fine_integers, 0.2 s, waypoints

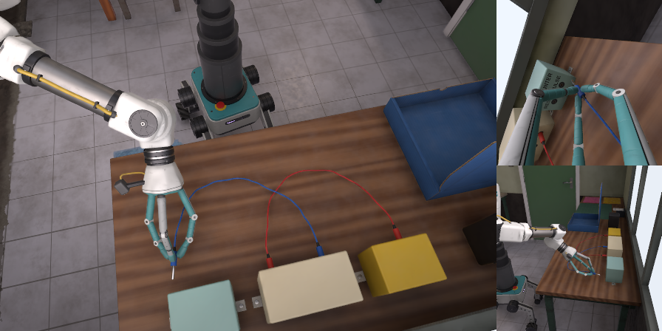R 699 -358 52, 75 -23 -62, -59 19 -79, 9, tips 0 -9 199, 10 4 199, -12 4 199. Base. Camera 887 -261 781, -40 17 -90, 39 92 0
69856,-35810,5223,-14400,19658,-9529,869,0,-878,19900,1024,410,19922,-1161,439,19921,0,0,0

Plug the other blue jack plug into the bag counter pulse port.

71631,-34170,5023,-15314,18550,-9147,0,0,-667,19792,125,310,19622,-393,277,19681,-16,5,-1
